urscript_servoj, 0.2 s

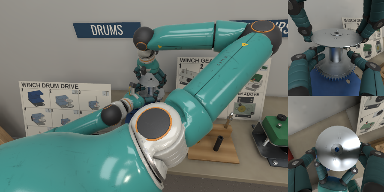R joints 107 97 -85 129 -93 81 11, 423 -339 230, 30 -16 -94, -68 -73 -10, 89, tips 0 -55 146, 12 55 147, -12 47 146. L joints 66 -2 -64 93 -10 -49 145, 413 -331 191, 58 -79 -18, -81 -59 -1, 57, tips 0 38 145, 12 -36 147, -12 -36 146. Torso joints 464. Base. Camera -128 -165 648, 73 -19 -66, -29 -95 -6
servoj([1.8730, 1.6895, -1.4831, 2.2549, -1.6314, 1.4104, 0.1837]) # right
rq_move(75) # right
set_thumb([0.000, -0.055, 0.146]) # right
set_index([0.012, 0.055, 0.147]) # right
set_middle([-0.012, 0.047, 0.146]) # right
servoj([1.1476, -0.0367, -1.1205, 1.6299, -0.1814, -0.8575, 2.5361]) # left
rq_move(140) # left
set_thumb([0.000, 0.038, 0.145]) # left
set_index([0.012, -0.036, 0.147]) # left
set_middle([-0.012, -0.036, 0.146]) # left
set_torso([0.464])
set_base([0.000, 0.000, 0.0000])

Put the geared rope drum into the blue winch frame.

servoj([1.8782, 1.6899, -1.4792, 2.2559, -1.6264, 1.4174, 0.1837]) # right
rq_move(105) # right
set_thumb([0.000, -0.011, 0.138]) # right
set_index([0.012, 0.021, 0.145]) # right
set_middle([-0.012, 0.021, 0.144]) # right
servoj([1.1644, -0.0548, -1.1147, 1.5852, -0.1796, -0.8356, 2.5427]) # left
set_index([0.012, -0.036, 0.146]) # left
set_middle([-0.012, -0.037, 0.146]) # left
